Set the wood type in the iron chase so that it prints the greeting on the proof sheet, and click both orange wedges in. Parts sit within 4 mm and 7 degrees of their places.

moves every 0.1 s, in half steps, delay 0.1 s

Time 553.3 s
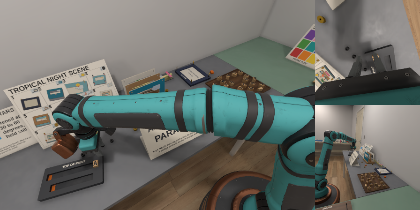C547 R431639324500600500513500401033

R622462606502538500500
R622478604502538498500
R624490603500538498500
R625496602500538498500
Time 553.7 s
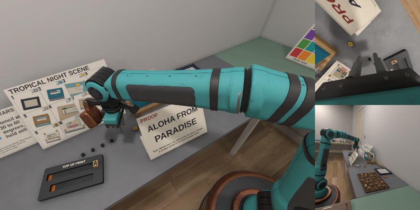C547 R451631342500600500490500401033

R627498599502538500500
R628498596502538500500
R630498592502538499500
R632500587502538499500
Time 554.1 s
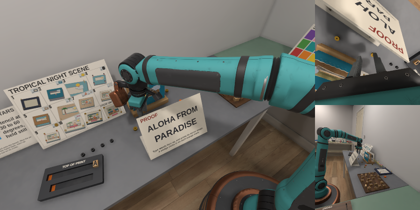C547 R473631360500600500467500406033

R635498584502538499500
R637498580502538499500
R638498578501538497497
R640498574502538499497
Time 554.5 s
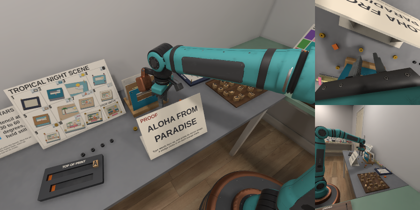C547 R497631375499600500446499416033

R644500571502536499500
R646498566502536499500
R646498564500538497500
R648498560501538499500
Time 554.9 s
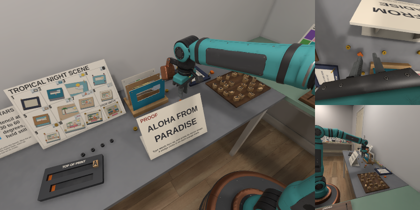C547 R522631388499600500428499431030

R649500557501538498500
R651500552501534498500
R652502549501530498500
R655510548501520498500
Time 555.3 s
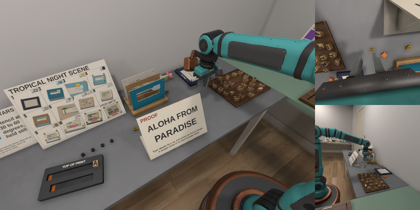C547 R548631398499600500414499449030

R656524547501512498500
R654546545
R648566543501502498500
R627578535
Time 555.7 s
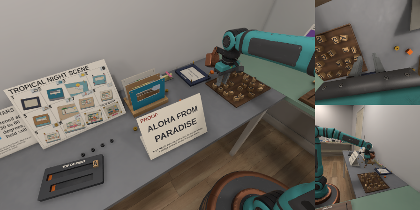C547 R575634407499600500409499458030

R600578526
R560564514
R530546507
R508524502
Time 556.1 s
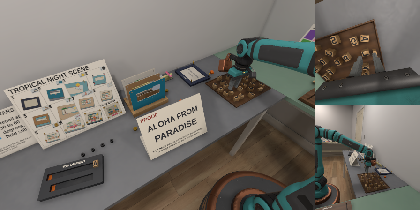C547 R594648412499600500409499458030

hold
hold
hold
hold
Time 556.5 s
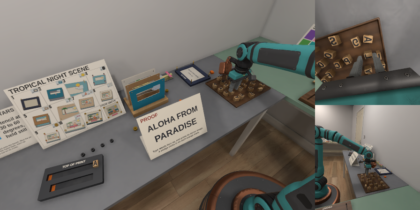C547 R595651412500600500409500458030

hold
R497498497
R495498496
hold
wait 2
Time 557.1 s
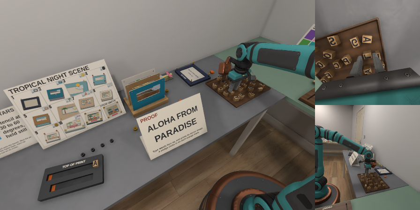C547 R595651412500600500409500458030

R501510498
R501524498500498500500
R499530497
R499524497
hold
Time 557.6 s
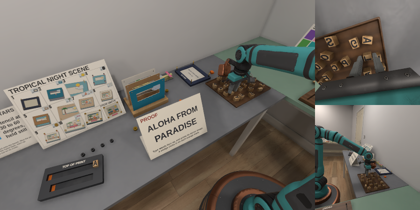C547 R595655412500600500410500457030

R501504498
hold
R499498497500500500470
hold
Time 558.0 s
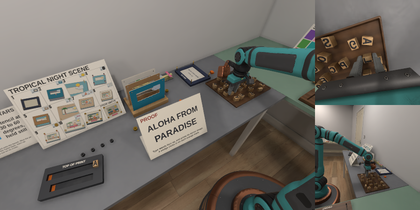C547 R595657412500600500410500457030

hold
hold
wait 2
R493462497501502498500
R479428492501506498500
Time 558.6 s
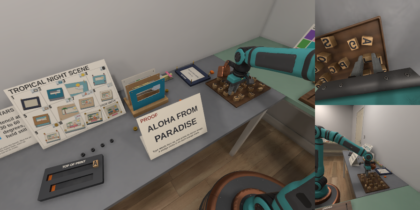C547 R594657412500600500410500457024

R446402483501514498500
R413404474501522498500
R380416466501528498500
R363428460501532498500
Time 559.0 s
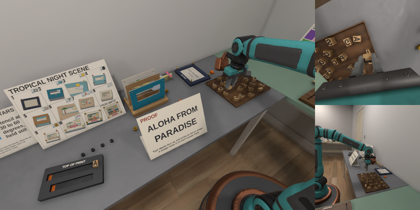C547 R584641409501600500406501466024

R355444455501536498500
R351458454501538498500
R351476453500538498500
R352488452500536498500
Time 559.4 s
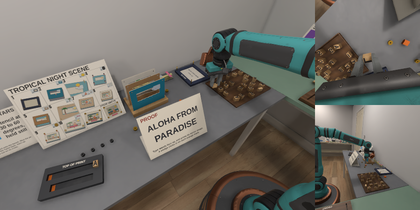C547 R559632402504600501401504487024

R352496449500536498500
R354498445500536498500
R356500443500538498500
R358500441498538498500
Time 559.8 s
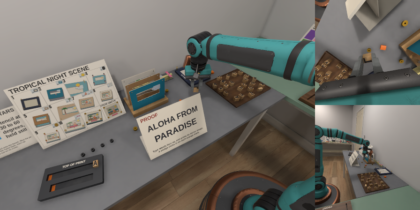C547 R533631393506600500401506509024

R362500438498538498500
R362500436498538498500
R364500430498536499500
R365500428498536499500
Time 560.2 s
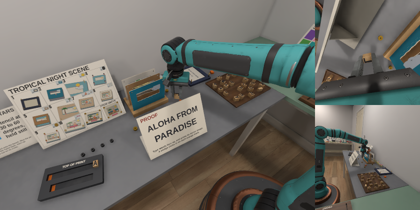C547 R508631382508600498406508532024

R368500425497536497500
R369500424497538497500
R372500419496538497500
R373500416497538499500
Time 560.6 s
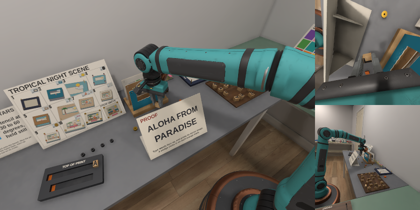C547 R484631369509599495415510552024

R375498412497538499500
R376500410497538500500
R379500408496536498500
R380500407496536498500
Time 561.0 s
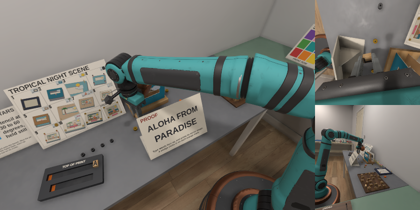C547 R462631354509599492430512570024

R381500404496538499500
R383502400496538499500
R384512398496538499500
R386526398496536499500
